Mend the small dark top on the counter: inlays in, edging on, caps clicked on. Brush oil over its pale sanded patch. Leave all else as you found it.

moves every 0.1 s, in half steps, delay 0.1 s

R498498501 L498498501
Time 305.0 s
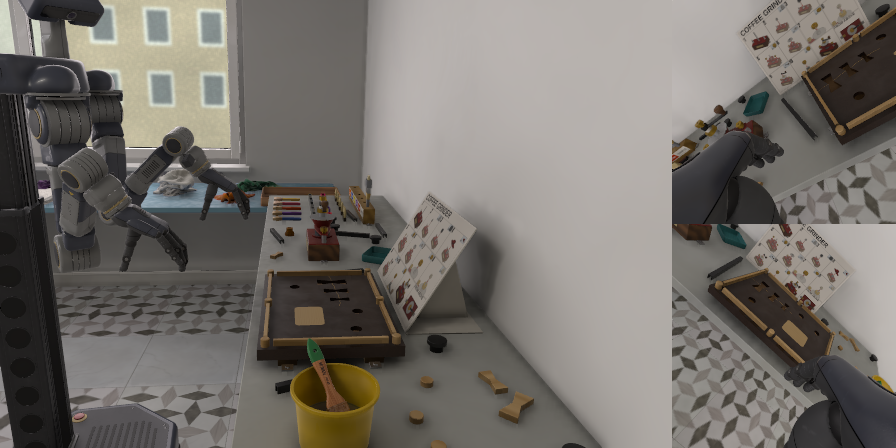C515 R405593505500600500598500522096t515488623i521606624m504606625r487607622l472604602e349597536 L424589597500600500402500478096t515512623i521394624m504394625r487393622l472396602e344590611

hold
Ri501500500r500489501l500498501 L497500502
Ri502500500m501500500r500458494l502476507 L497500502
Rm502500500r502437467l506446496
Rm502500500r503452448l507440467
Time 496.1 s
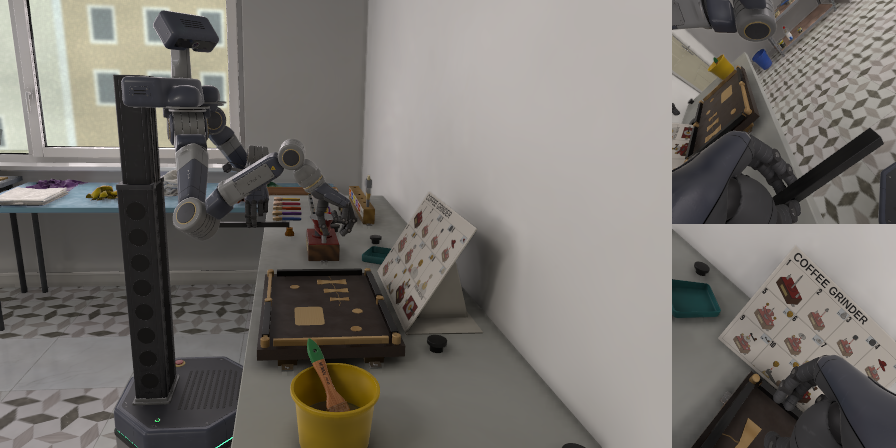C515 R501593573500600500598500518030t515524624i524569625m507569625r490540566l479539559e412584565 L434609652501600500493500600009t515468624i524443625m506443626r490457556l478459551e423591747

B506466501
B507461500
B507456500
B508452501
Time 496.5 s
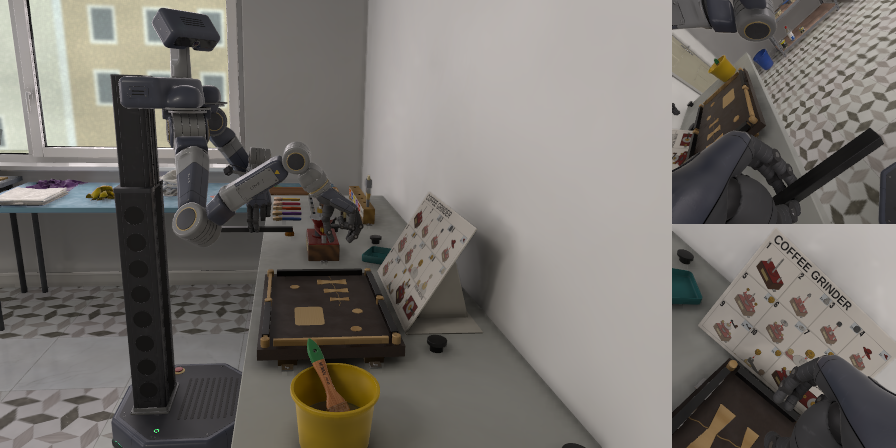C515 R505593558500600500598500519030t515524624i524569625m507569625r490540566l479539559e416584550 L438609637501600500492500600009t515468624i524443625m506443626r490457556l478459551e426591732

B509449501
Lt501482494m500510495 B509446500
B510442500
B510439501
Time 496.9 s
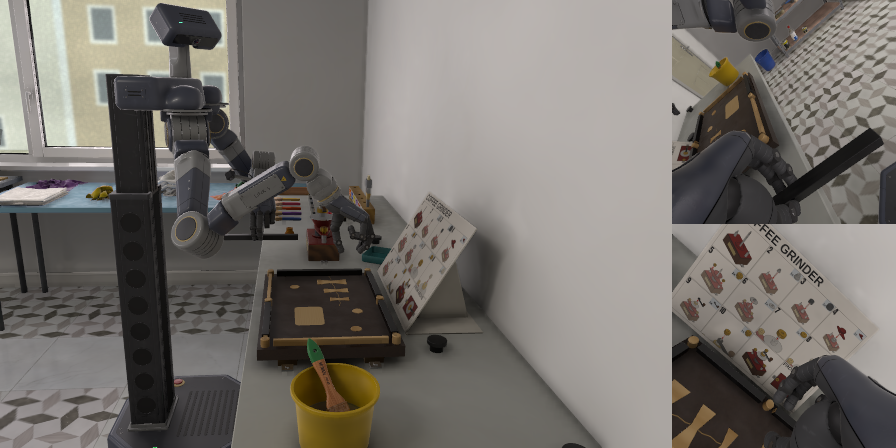C515 R512593536500600500598500519030t515524624i524569625m507569625r490540566l479539559e422584529 L444609615501600500492500600009t515468624i524443625m506443626r490457556l478459551e432591710

B511437501
B511436501
B511435501
B511433501
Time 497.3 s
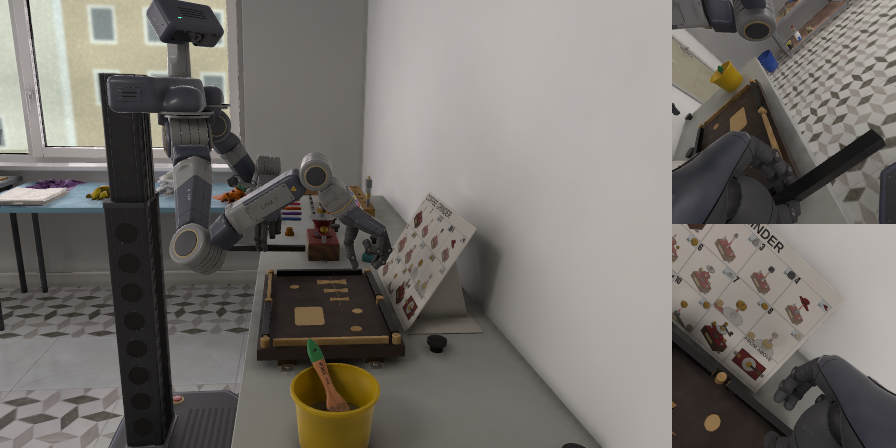C515 R519593510500600500598500519030t515524624i524569625m507569625r490540566l479539559e430584502 L452609588501600500492500600009t515468624i524443625m507443625r490457556l478459551e439591683

B511433500
B512433500
B512433501
B511434501
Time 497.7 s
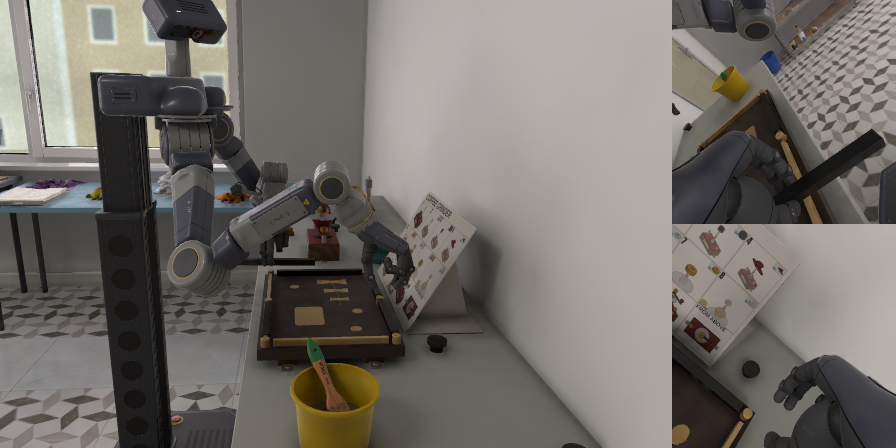C515 R527593481500600500598500519030t515524624i524569625m507569625r490540566l479539559e438584473 L460609560501600500492500600009t515468624i524443625m507443625r490457556l478459551e447591655

B511436501
B511438501
B510440501
B509443500
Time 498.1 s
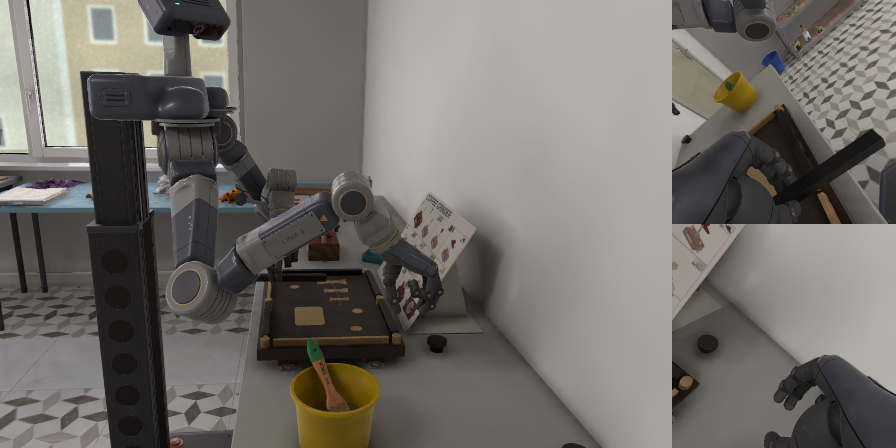C515 R535593453500600500598500520030t515524624i524569625m507569625r490540566l479539559e446584445 L467609532501600500492500600009t515468624i524443625m507443625r490457556l478459551e454591627

B509446500
B509449500
B508453501
B507457501
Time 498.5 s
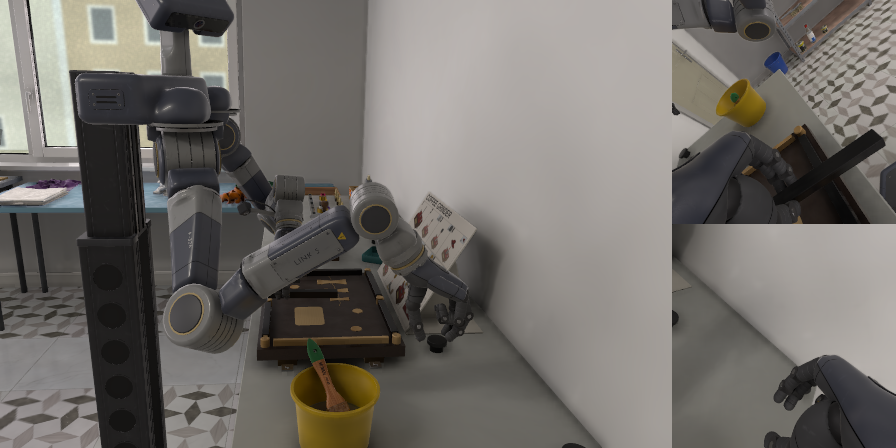C515 R542593430500600500598500520030t515524624i524569625m507569625r490540566l479539559e453584421 L474609508501600500492500600009t515468624i524443625m507443625r490457556l478459551e461591603

B507462501
B506466500
B505471500
B504476500
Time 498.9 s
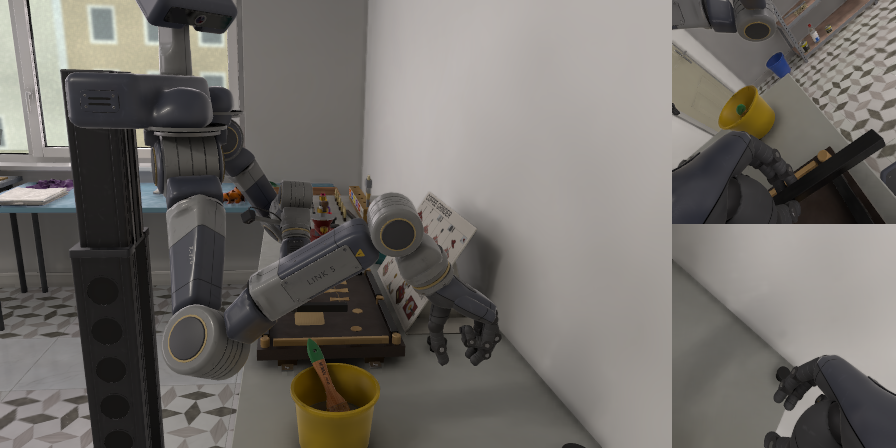C515 R547593412500600500598500520030t515524624i524569625m507569625r490540566l479539559e459584402 L479609490501600500491500600009t515468624i524443625m507443625r490457556l478459551e466591584

B503482500
B502488500
B501493500
hold
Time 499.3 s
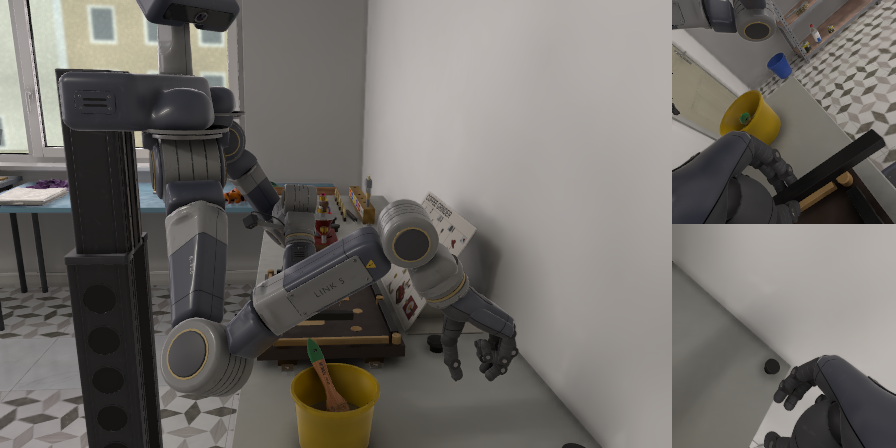C515 R549593405500600500598500520030t515524624i524569625m507569625r490540566l479539559e460584396 L481609483501600500491500600009t515468624i524443625m507443625r490457556l478459551e467591579

hold
Lt502481494i498508497m498511494
hold
hold
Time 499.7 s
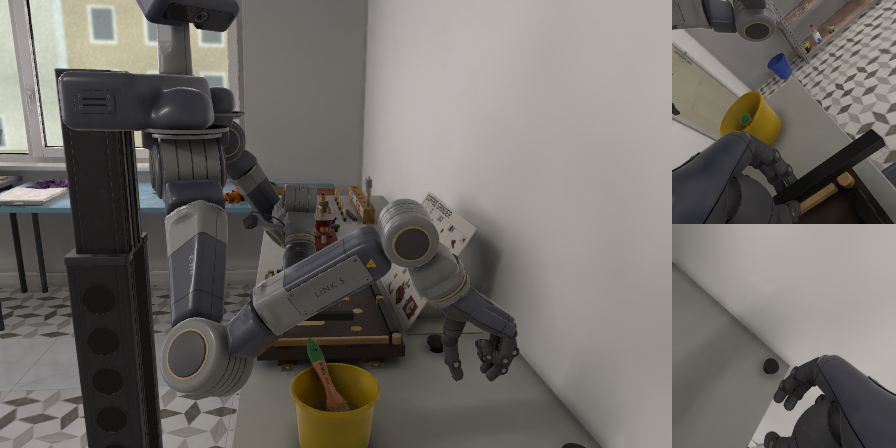C515 R549593405500600500598500520030t515524624i524569625m507569625r490540566l479539559e460584396 L481609483501600500491500600010t515468624i524443625m507443625r490457556l478459551e468591578

L519506501
L543512502
L568522504
L581530503
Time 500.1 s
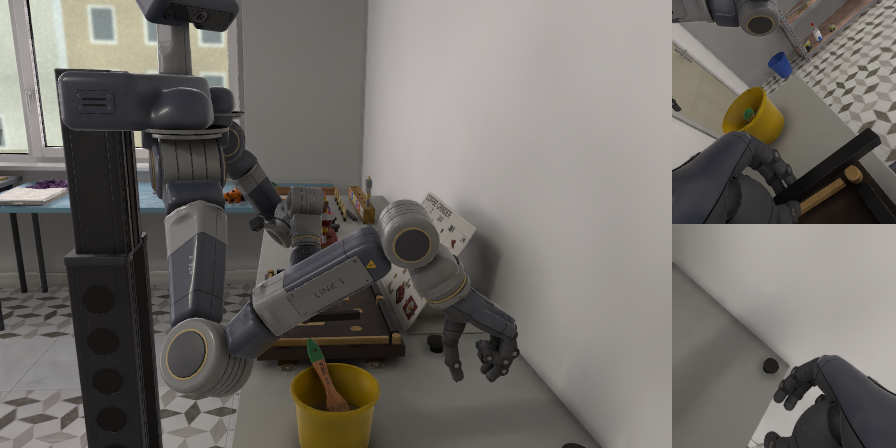C515 R549593404500600500598500520030t515524624i524569625m507569625r490540566l479539559e460584396 L488611483501600500491500600010t515468624i523443625m505444625r490457556l478459551e470590578

L564532502500502500500
L536528502i499509497m500509496
L515516503500500500500
hold
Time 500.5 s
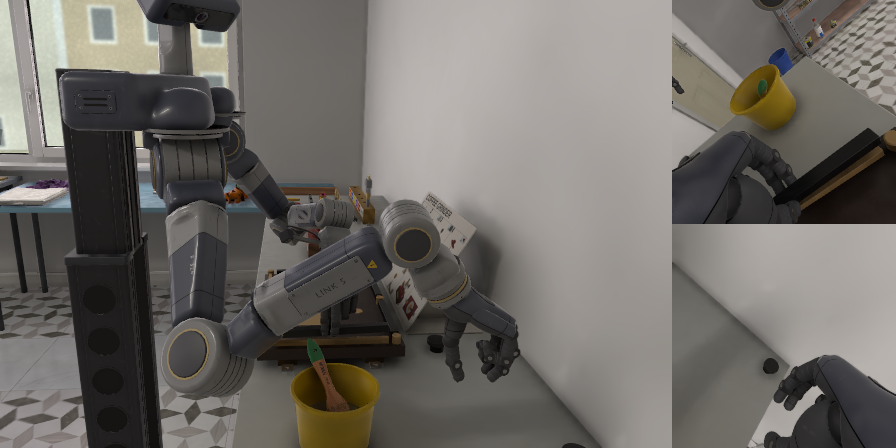C515 R549593404500600500598500520030t515524624i524569625m507569625r490540566l479539559e460584396 L500618483500600500492500600010t515468624i524443625m506444625r490457556l478459551e472588577

hold
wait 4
L497498502
hold
hold
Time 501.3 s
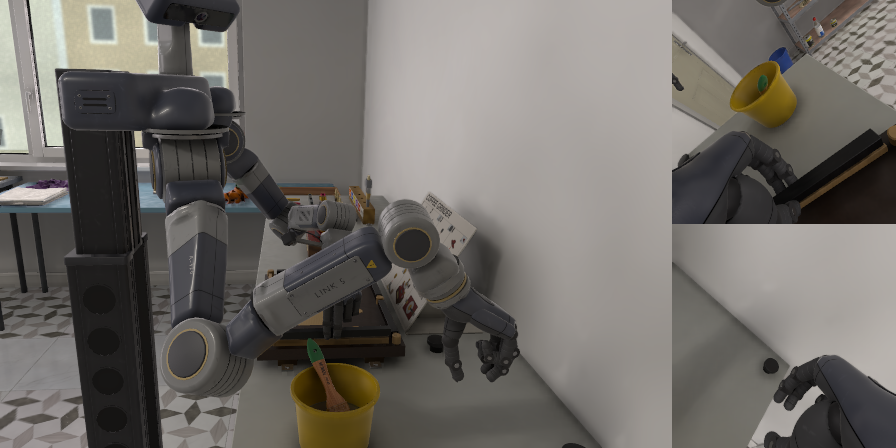C515 R549593404500600500598500520030t515524624i524569625m507569625r490540566l479539559e460584396 L500618483500600500492500600010t515468624i524443625m506443625r490457556l478459551e472588577

L496500505
L494502506498502501500
L496502505
L498504504
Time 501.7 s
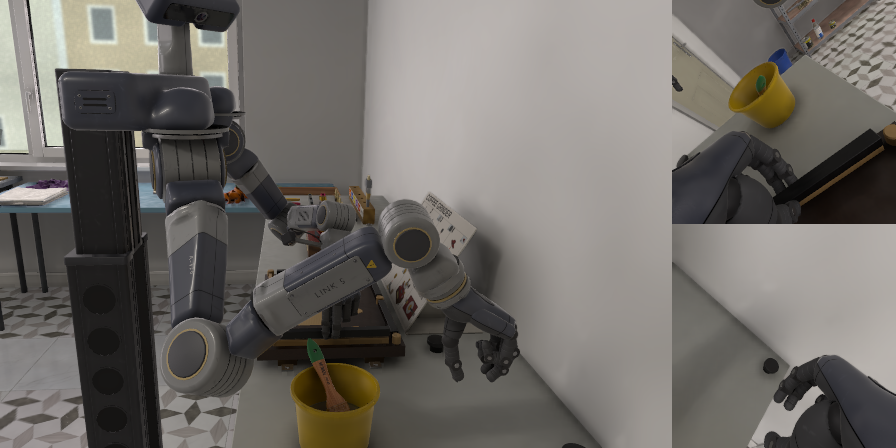C515 R549593404500600500598500520030t515524624i524569625m507569625r490540566l479539559e460584396 L500619484500600500493500600010t515468624i524443625m506443625r490457556l478459551e471589578

L498506501
L498506501
L498506501
L499504503
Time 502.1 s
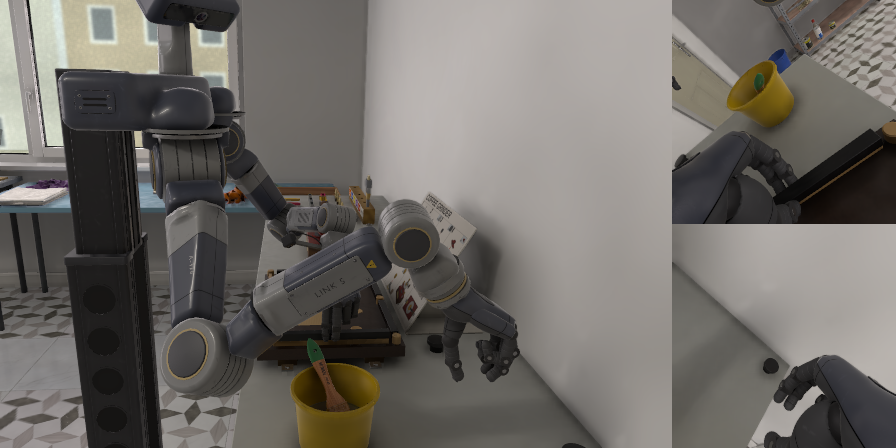C515 R549593404500600500598500520030t515524624i524569625m507569625r490540566l479539559e460584396 L500620484500600500493500600010t515468624i524443625m506443625r490457556l478459551e470589578

hold
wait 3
L499504503t501478492i497510496m500511494
L499506503t502476491i497512495m500512493
L498510504
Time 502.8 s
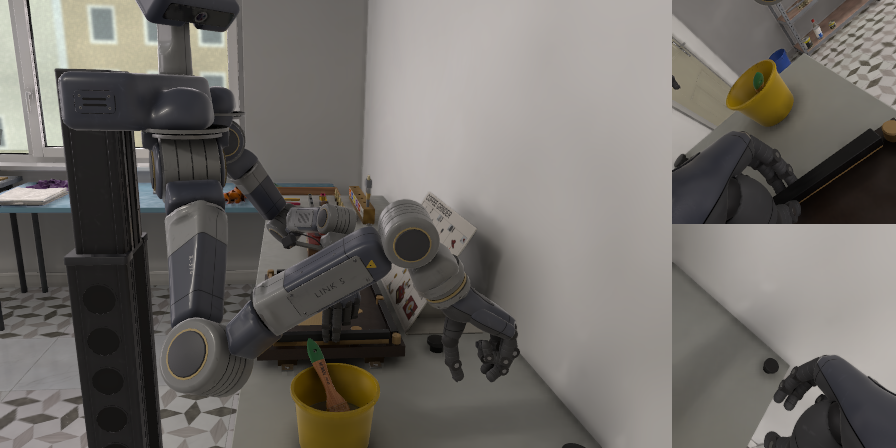C515 R549593404500600500598500520030t515524624i524569625m507569625r490540566l479539559e460584396 L500620484500600499493501600009t515468624i523443625m507444625r490457556l478459551e470590578

L498512504m498512494
L498514504
L498516504
hold
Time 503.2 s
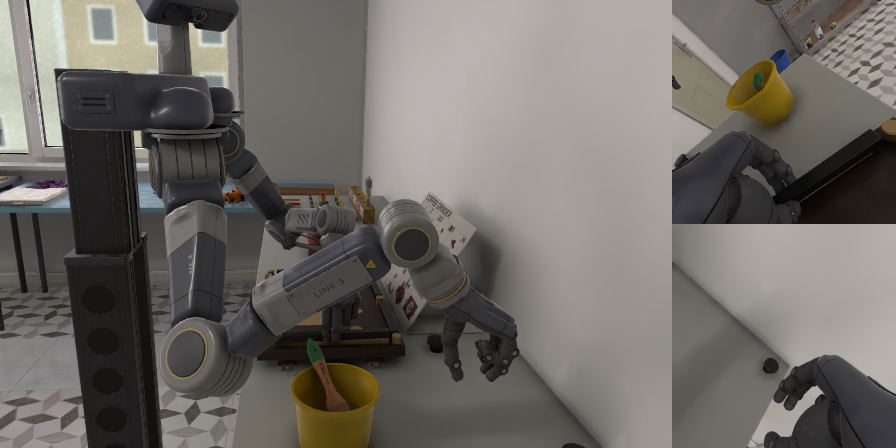C515 R549593404500600500598500520030t515524624i524569625m507569625r490540566l479539559e460584396 L500621484500600499493501600009t515468624i523444625m506444624r490457556l478459551e469590578

hold
L499510503500500500500
L499506503499500503500
L499508503500500507500
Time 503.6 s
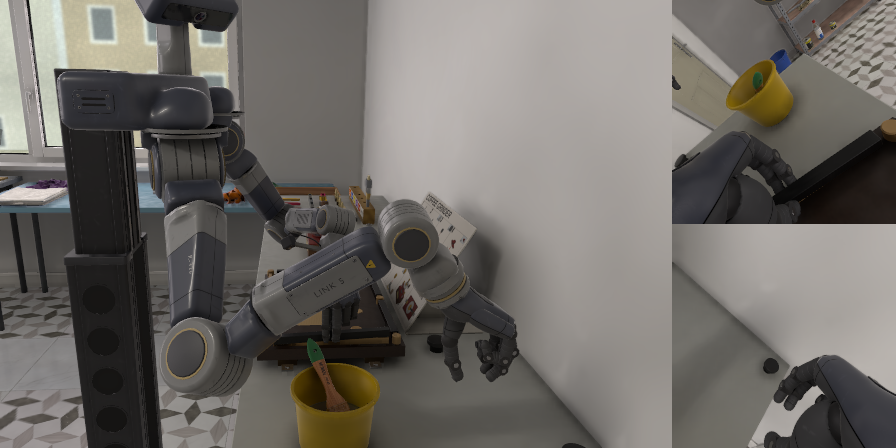C515 R549593404500600500598500520030t515524624i524569625m507569625r490540566l479539559e460584396 L500621484500600499493501600009t515468624i523444625m505444624r490457556l478459551e469590578

L501508502500500512500
L499508503500500504500
L498508504501500497500
L498514504
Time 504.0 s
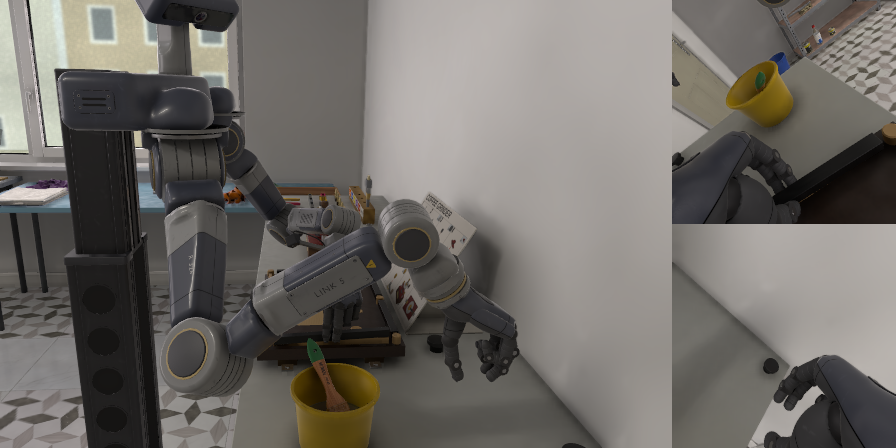C515 R549593404500600500598500520030t515524624i524569625m507569625r490540566l479539559e460584396 L500621484496600498493502600009t515468624i523444625m505444624r490457556l478459551e469590578

L498518504e496502505
L498520504t502476491m500511496
L498522504t503475490m500511495
L498522504
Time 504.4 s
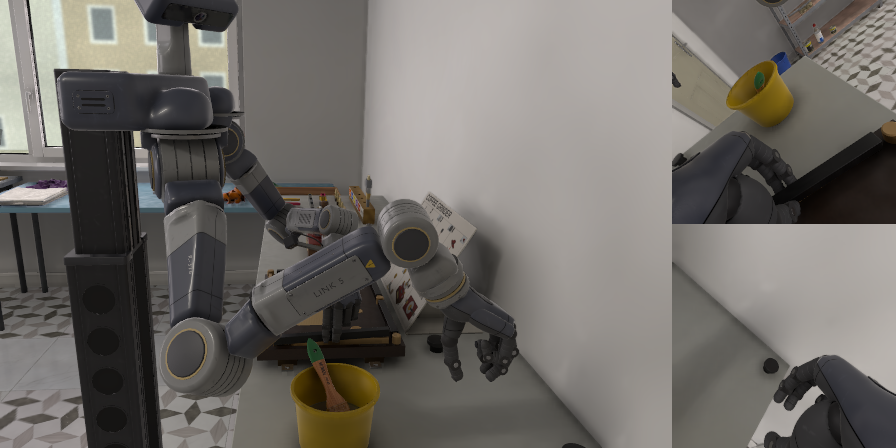C515 R549593404500600500598500520030t515524624i524569625m507569625r490540566l479539559e460584396 L500621484497600498493502600009t515468624i523444625m505444624r490457556l478459551e470590578

hold
hold
L498512504t502481494i499509497m500509497
L499506503t501494498i500503499m500503499
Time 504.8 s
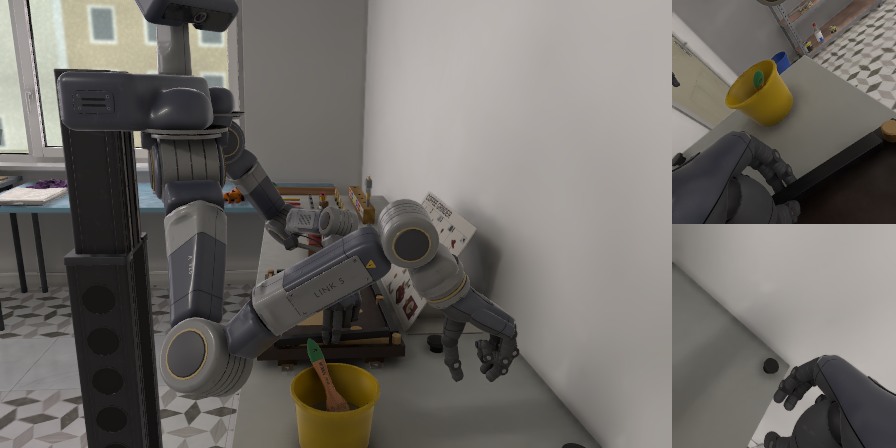C515 R549593404500600500598500520030t515524624i524569625m507569625r490540566l479539559e460584396 L500621484497600498493502600009t515468624i523443625m506444624r490457556l478459551e469590578

L498504501t500501500i500499500m500499500
L498502501t500502500i499498500m500498500
L497498502t500503500i499497500m500497500
L497492502t500504500i500496500m500496500
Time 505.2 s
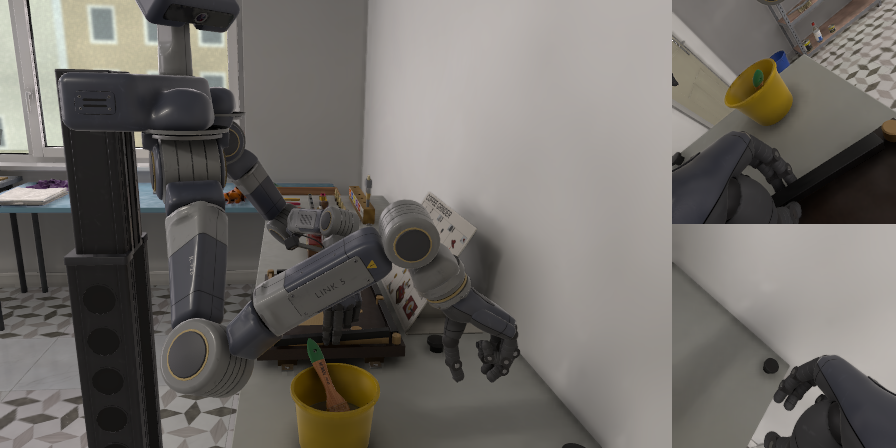C515 R549593404500600500598500520030t515524624i524569625m507569625r490540566l479539559e460584396 L500622484496600499493501600014t515470624i523441625m506441625r490457556l478459551e470590578

L497480502i500494500m500494500r500502504l500500503
L498468501t500495501i501504500m500504501r500503510l501502509
L500474500499500498500t500495501i500505500m500504501r500502509
L502486499501500497500t500494500i500505500m500505500
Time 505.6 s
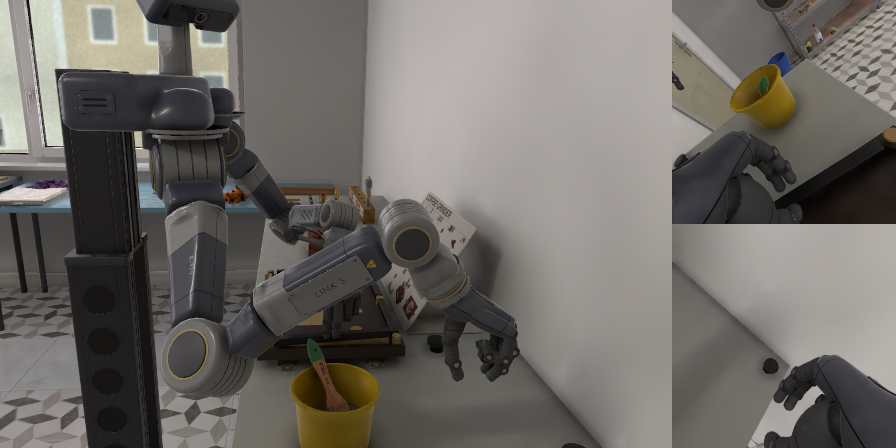C515 R549593404500600500598500520030t515524624i524569625m507569625r490540566l479539559e460584396 L500617484496600498493501600016t515471624i524440626m506440626r490460563l478460557e471589578

L500494500502498496500t500494500i500506500m500506500
Lt500495500
L496500500501500497500t500495500i500506500m500506500
L496500500501500497500t500495500
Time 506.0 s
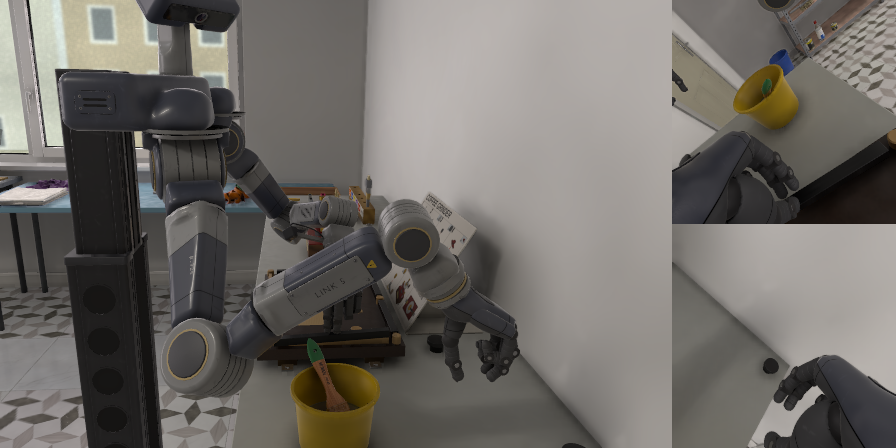C515 R549593404500600500598500520030t515524624i524569625m507569625r490540566l479539559e460584396 L500616484499600500492500600001t515463625i524447626m506447626r490460566l479461560e473588578

L497502502t500495500
L498502501499500498500t500497499i500502499m500501499
L498504501t500495498i499503498m500503498r500500499l500500499
L497508502t500494498i499504499r500500497l500500497
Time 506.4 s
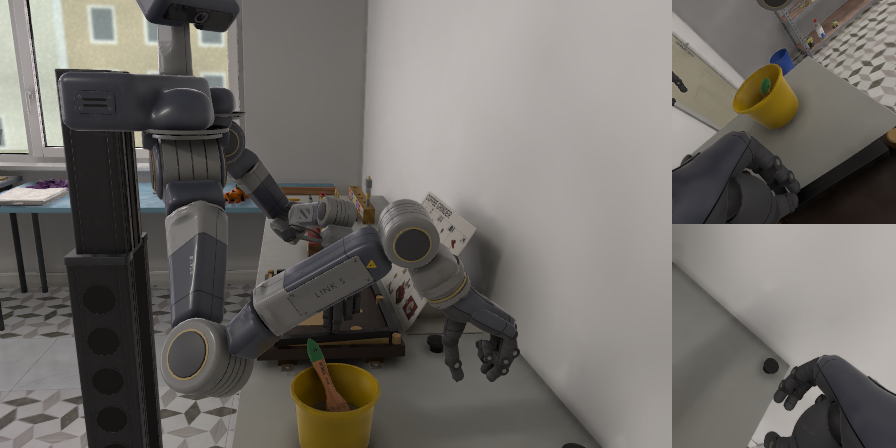C515 R549593404500600500598500520030t515524624i524569625m507569625r490540566l479539559e460584396 L500616484500600500492500600000t515460624i524450625m506449625r490460566l479461560e472588578

L498512504t500496499i499502499m500502499
L498516504r500500497l501500497
L498526504t501494498i499503498m500502499r500500497
L499536505l500499498
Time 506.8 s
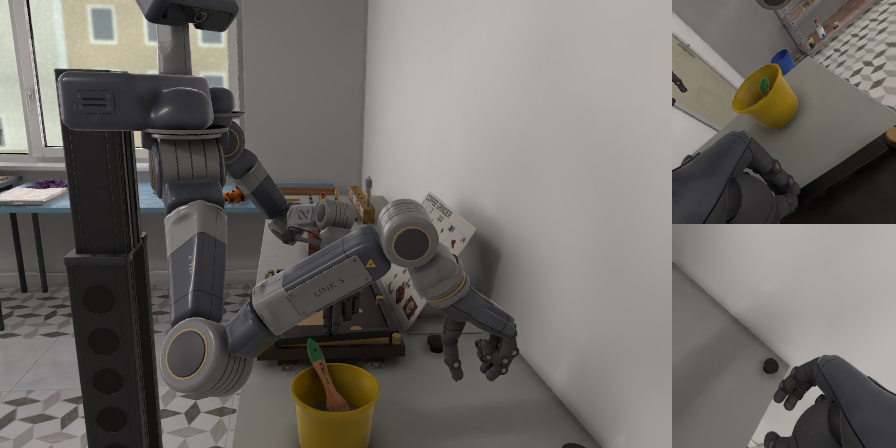C515 R549593404500600500598500520030t515524624i524569625m507569625r490540566l479539559e460584396 L500618484501600499492501600000t514459624i523452625m506451624r490460562l479461556e471589578

L499540505r500499498l500499498
L499538505r500499498l500499498
L499538505
L500540504r500499499l500500499
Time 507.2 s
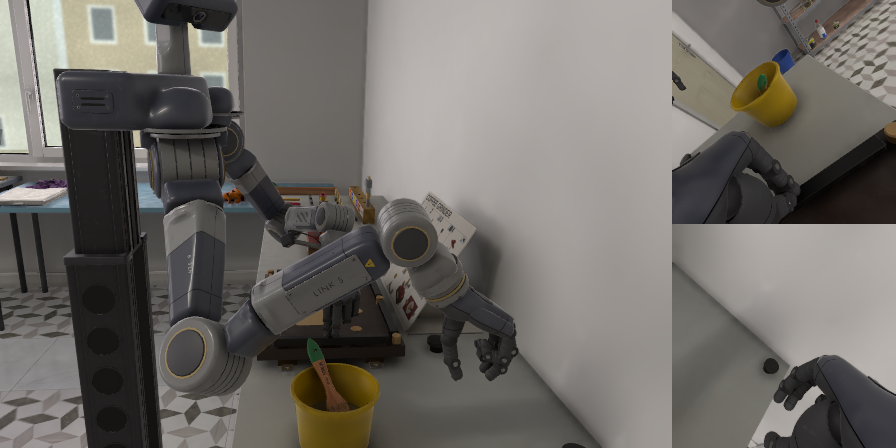C515 R549593405500600500598500520030t515524624i524569625m507569625r490540566l479539559e460584396 L500619484501600498492502600000t514458623i523452625m506450624r490459559l479459554e469590578

Lr500499499
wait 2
L497502502501500502500e502496503
L500468507500496500500i500499500
L520440537496480498500t501498499i500497500m500499500r500500501l500500501
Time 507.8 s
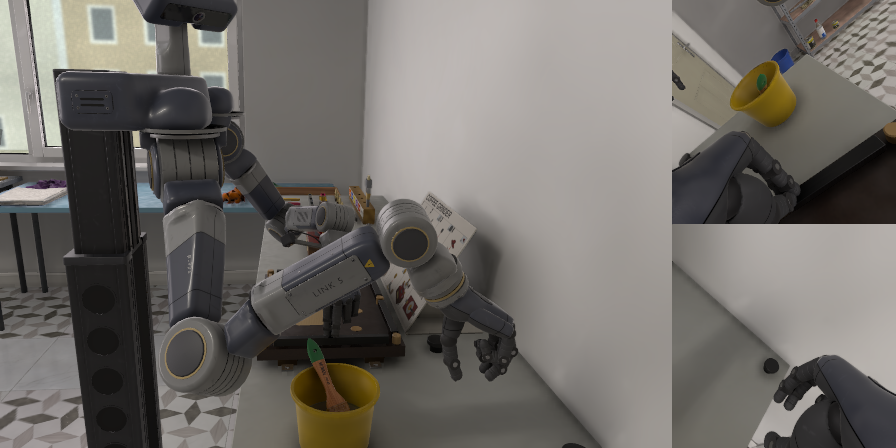C515 R549593404500600500598500520030t515524624i524569625m507569625r490540566l479539559e460584396 L500618484500600499492501600000t514459624i523452625m506450624r490458558l478459553e471589579

L538432577496464498500t501504500i500496499m500492501r500500502l501501504
L547436600497456499500t501508501i502487502m500489501r500501506l500501503
L550440605498452501500t501508501i502488500m500490501
L554444603500450500500t500505500i500491500r500501505l500500502e477486539
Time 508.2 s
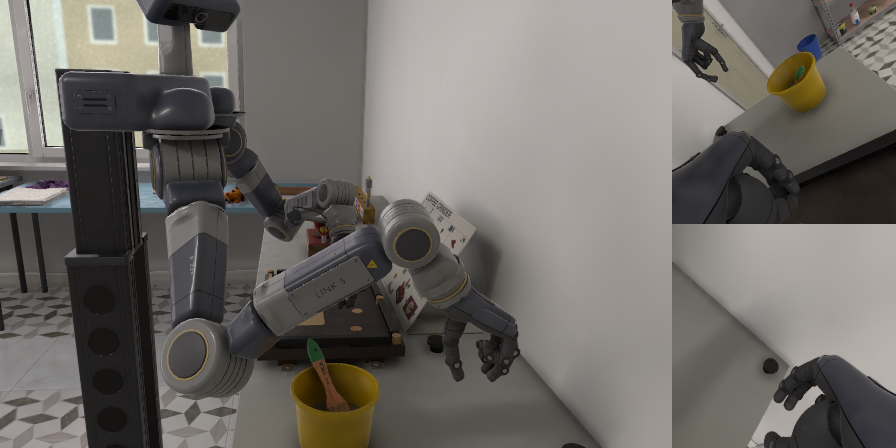C515 R549592405500600500598500520030t515524624i524569625m507569625r490540566l479539559e460584396 L509604501502600497465504593007t515465624i524444626m506441625r490459563l478460556e464588588

L555446602500450500500m500498500r500500502e483482538
L556446604500452500500e490480534
L553446606499452498500l500500501e493480532
L548450609499448498500l500500501e492480530
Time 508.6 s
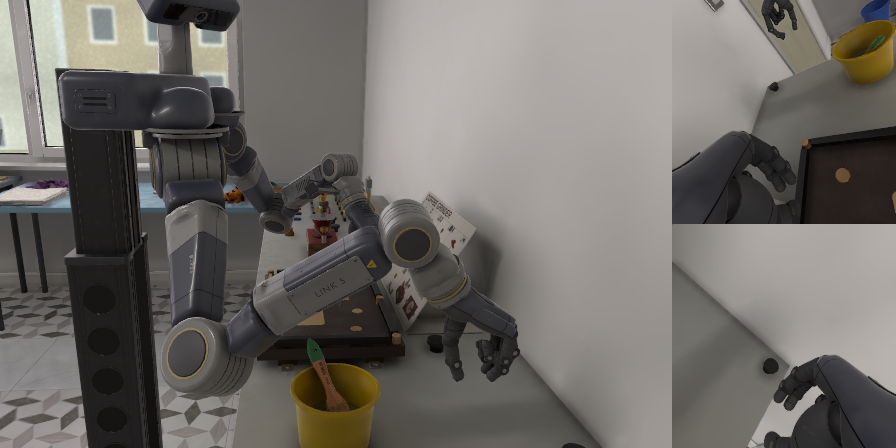C515 R549593404500600500598500520030t515524624i524569625m507569625r490540566l479539559e460584396 L522592523503600497433504574014t515468624i523438625m506438625r490459566l478460558e461584595

L541454613499444498500e488482528
L530464617502442499500e479488524
L516474623502438499500l501501501e470494520
L502484626501436497500e459502517
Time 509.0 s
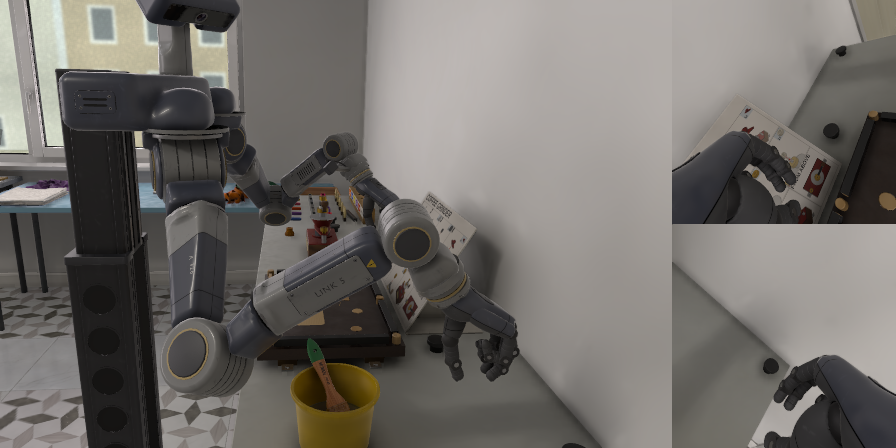C515 R549593405500600500598500520030t515524624i524569625m507569625r490540566l479539559e460584396 L530583548505600498408505539014t515468624i523438625m506438625r490459566l478460559e456581601

L492492628501434497500e453510511
L485496627501434497500e456510505
L483500626502434499500e463508503
L483502617500438500500e472504503
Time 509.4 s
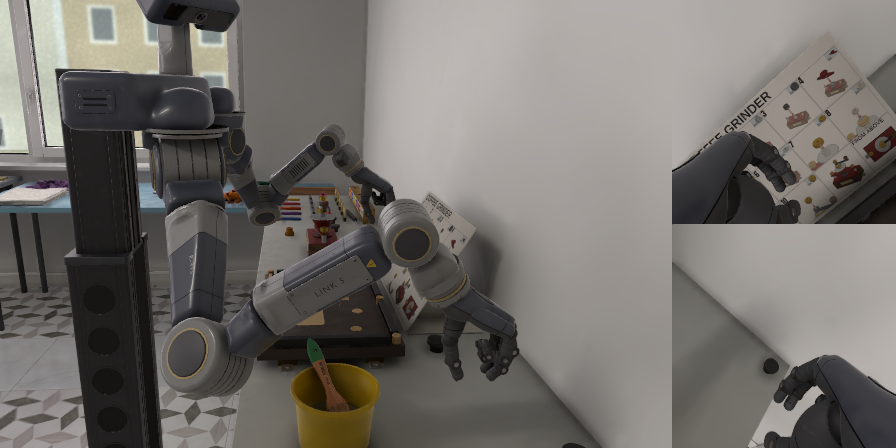C515 R549593405500600500598500520030t515524624i524569625m507569625r490540566l479539559e460584396 L529581577507600500401507489014t515468624i523438625m506438625r490459566l479461560e446583602

L485500604502446499500e479502503
L487500577502460499500e489500504
L492500549502474499500
L495500524502488499500
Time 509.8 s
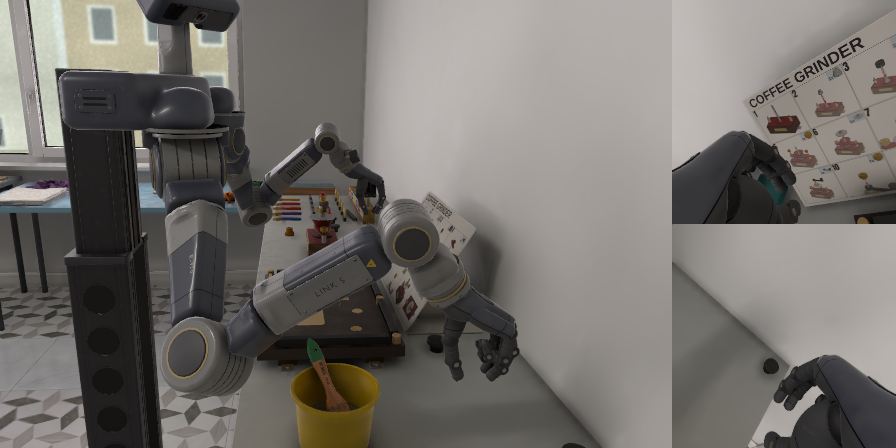C515 R549593405500600500598500520030t515524624i524569625m507569625r490540566l479539559e460584396 L526582597507600503411508455014t515468624i523438625m506438625r490459566l479461560e443584603

hold
L499500498501500502500
L499500498
L497500499500500500500
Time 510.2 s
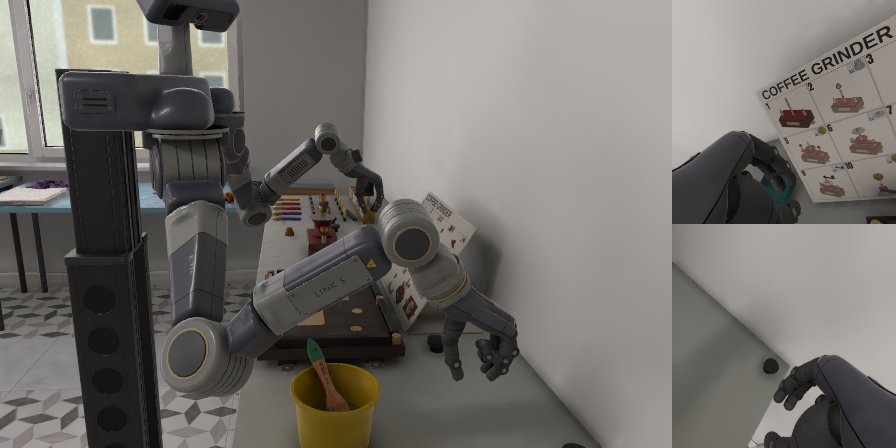C515 R549593405500600500598500520030t515524624i524569625m507569625r490540566l479539559e460584396 L526582599507600504413508452014t515468624i523438625m506438625r490459566l479461560e443583603

hold
B500504500
B500511500
B500520499
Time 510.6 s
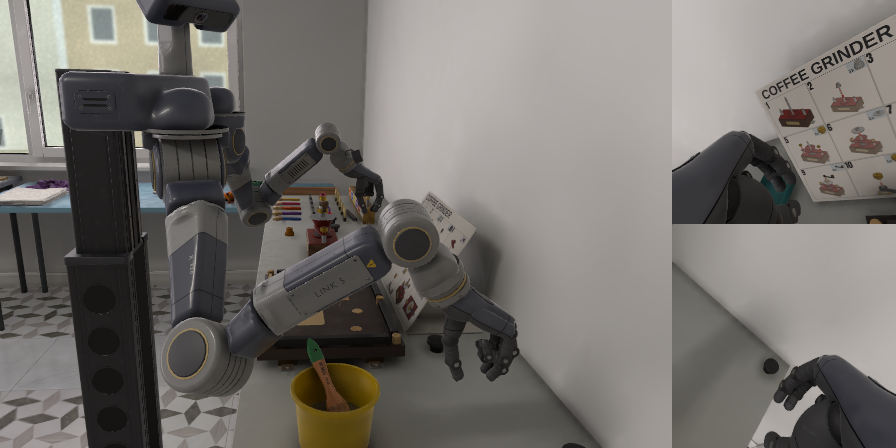C515 R549593405500600500598500520030t515524624i524569625m507569625r490540566l479539559e460584396 L526582599507600504413508451014t515468624i523438625m506438625r490459566l479461560e443584604

L498502508 B500527499
B500535499
B500541499
B500547499
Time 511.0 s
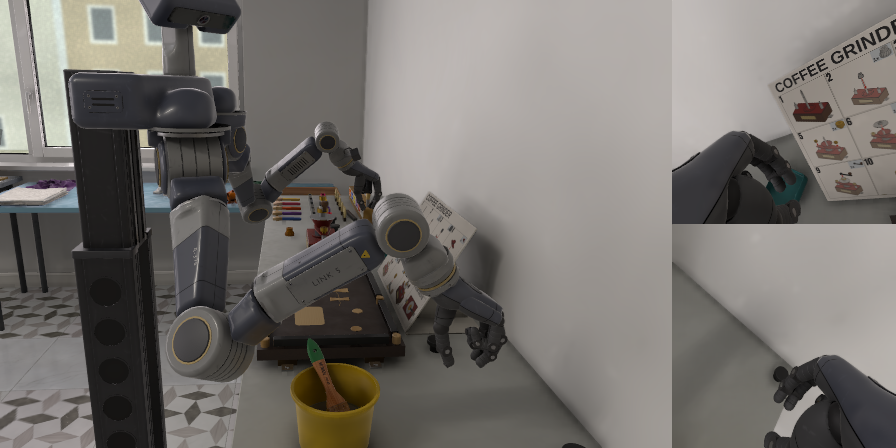C515 R548593416500600500598500520030t515524624i524569625m507569625r490540566l479539559e459584407 L525582610507600504413508452014t515468624i523438625m506438625r490459566l479461560e442584615

B500553499
B500558498
B500562498
B500565498
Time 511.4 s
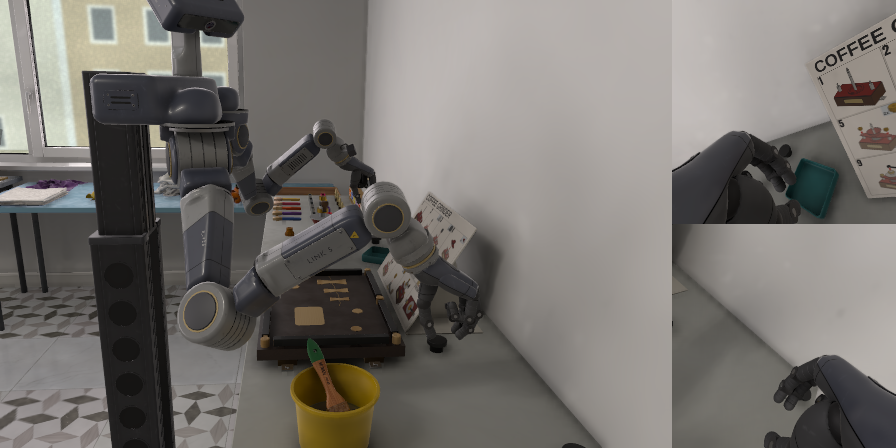C515 R545593441500600500598500519030t515524624i524569625m507569625r490540566l479539559e455584437 L523582635507600504412508452014t515468624i523438625m506438625r490459566l479461560e439584644

B500568498
B500570498
B500570498
B500570498
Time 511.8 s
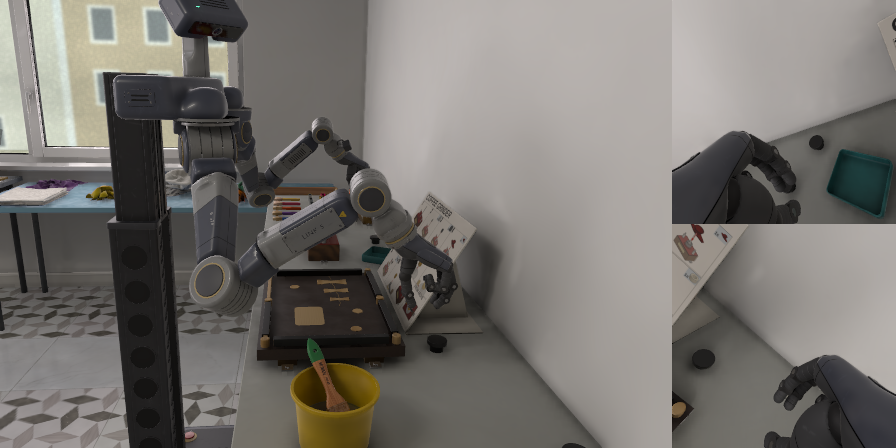C515 R542593467500600500598500519030t515524624i524569625m507569625r490540566l479539559e452584459 L521582661507600503412508453014t515468624i523438625m506438625r490459566l479461560e438584667

B500569498
B500567498
B500564498
B500561498
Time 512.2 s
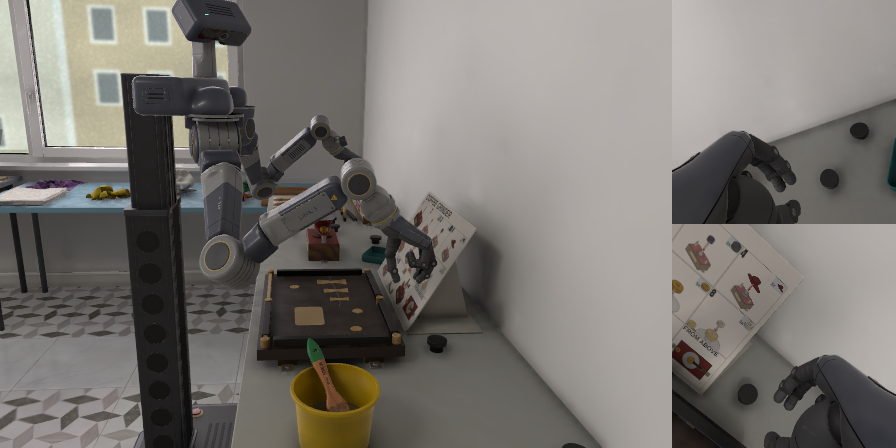C515 R538593500500600500598500518030t515524624i524569625m507569625r490540566l479539559e448584496 L518582695507600503412508453014t515468624i523438625m506438625r490459566l479461560e435584704

B500556498
B500551499
B500545499
B500539499
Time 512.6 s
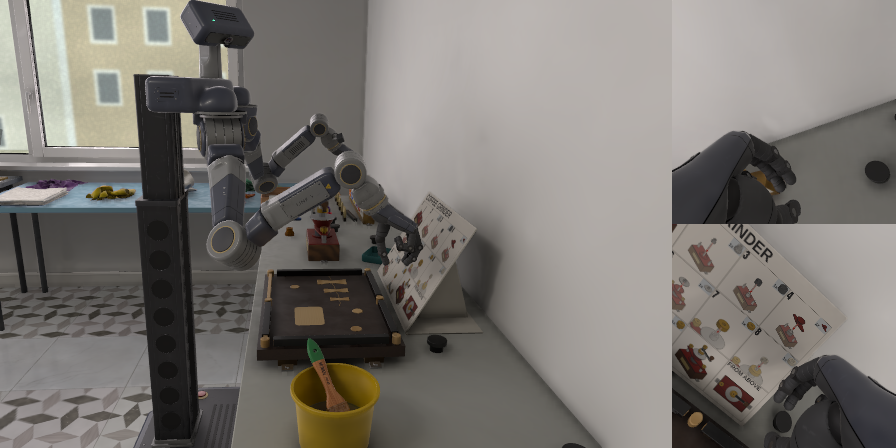C515 R535593524500600500598500517030t515524624i524569625m507569625r490540566l479539559e446584519 L517582719507600503412508454014t515468624i523438625m506438625r490459566l479461560e434584727

B500531499
B500524499
B500516499
B500509500
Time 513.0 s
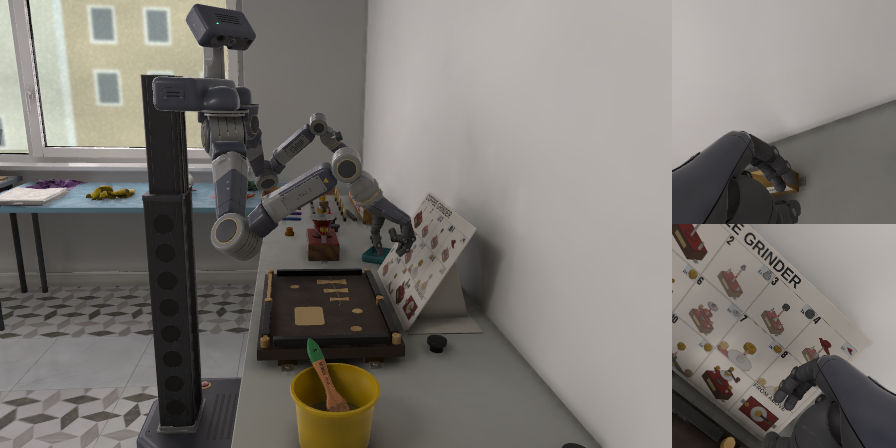C515 R534592535500600500599500517030t515524624i524569625m507569625r490540566l479539559e445584528 L516582730507600503412508454014t515468624i523438625m506438625r490459566l479461560e433584736

hold
hold
hold
hold
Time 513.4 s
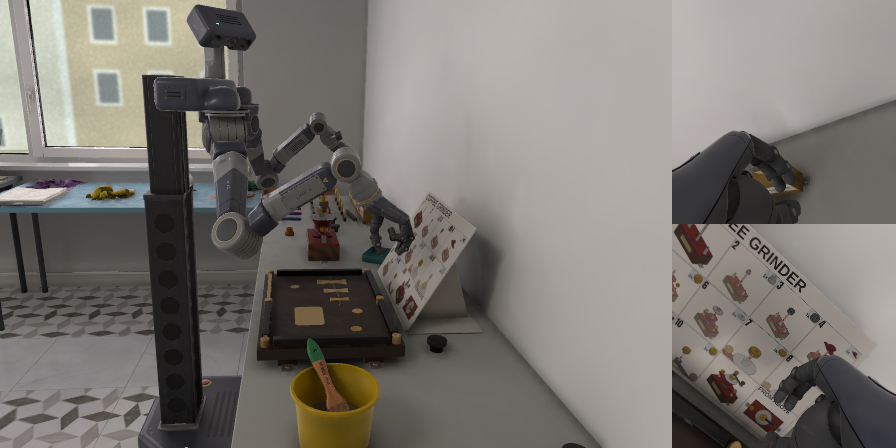C515 R534593537500600500599500517030t515524624i524569625m507569625r490540566l479539559e445584531 L516582732507600503412508454014t515468624i523438625m506438625r490459566l479461560e433584738

hold
hold
hold
hold
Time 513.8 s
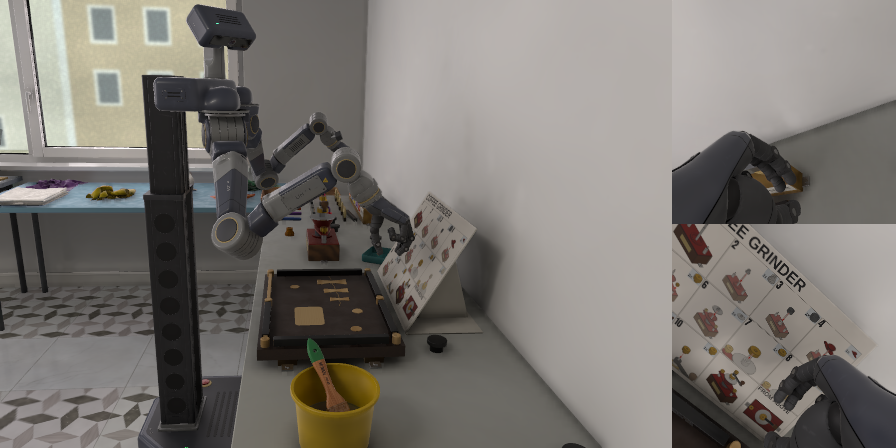C515 R534593537500600500599500517030t515524624i524569625m507569625r490540566l479539559e445584531 L516582732507600503412508454014t515468624i523438625m506438625r490459566l479461560e433584738

L500510507502490496500t500497500i500503500m500504500
L503522517506480490500t500496500i500504500m500505500
L506538526510466485500t500496500i500504500m500505500
L510552536515452482500t500496500i500504500m500505500
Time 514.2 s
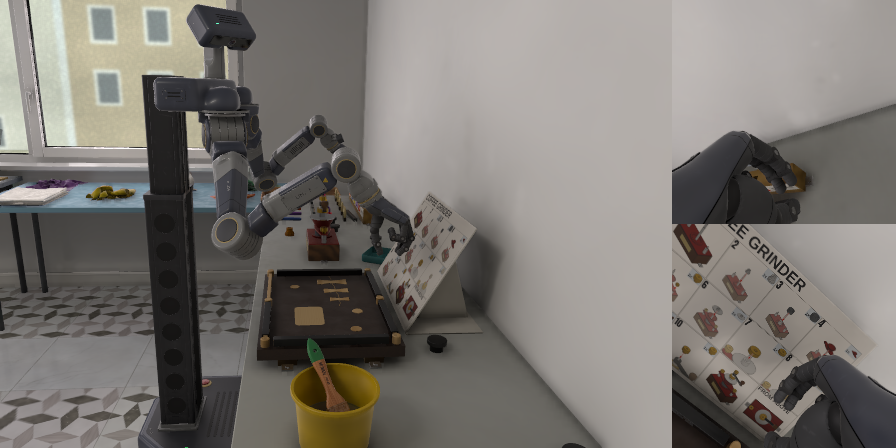C515 R534593537500600500599500517030t515524624i524569625m507569625r490540566l479539559e445584531 L517584734510599506415512448009t515466624i523441625m506441625r490459566l479461560e431586736

L513564541519444482500t500496500i500504500m500505500e487538450
L514566543524442481500t500496500i500505500m500506500e497530455
L516568544525440483500t500496500i500505500m500504500e514522464
L519568544526440485500t500496500e534510475
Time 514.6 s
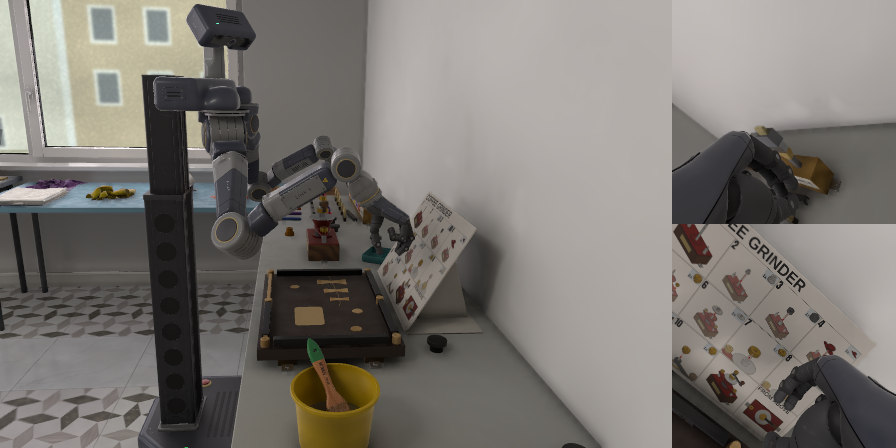C515 R534593537500600500599500517030t515524624i524569625m507569625r490540566l479539559e445584531 L520599744517595528450533420000t515460624i523447626m506449626r490459566l479461560e430595724

L519570544531440489500t500497499i500502499m500502499e553498487
L517568545530442492500t500492497i499504498m499504497r500500498l500499498e572486492
L517562541527448495500i499504499m499504498r500500497l501500497e581478492
L517558537524454497500t500496499i500502500m500502499l500500497
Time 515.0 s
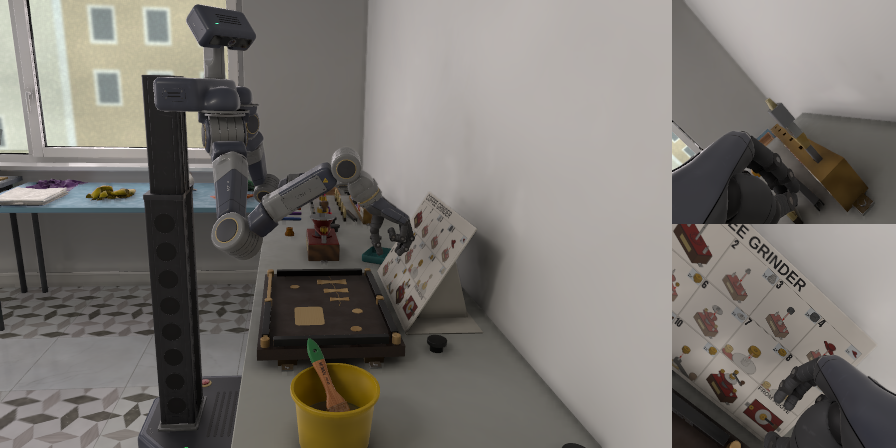C515 R534593537500600500599500517030t515524624i524569625m507569625r490540566l479539559e445584531 L524612754508586550485551415000t515458624i523449625m506450625r490459565l479461559e439594722

L512552528518464499500r499500497l500500497
L506542518512476500500
L499528510504488500500r500499498l500499499
Lr500499499
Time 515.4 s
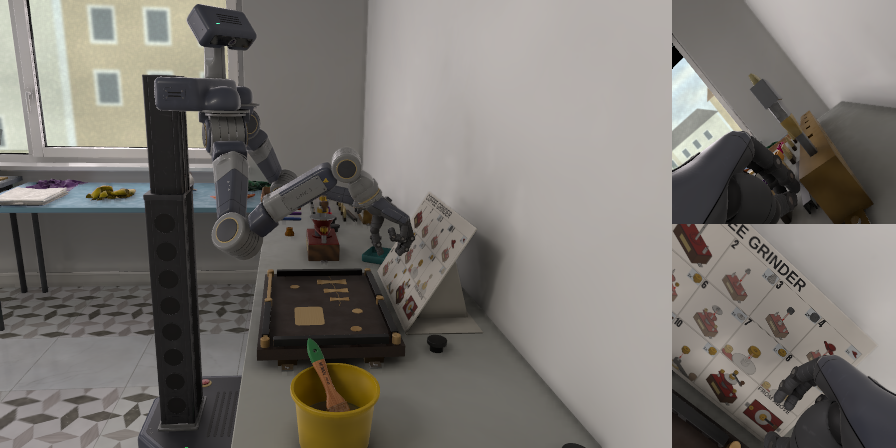C515 R534593537500600500599500517030t515524624i524569625m507569625r490540566l479539559e445584531 L527623760493578562508563422000t515458624i524449626m506450625r490460561l479461555e455589718

L497500502500500500500
hold
L498500501
L497502511
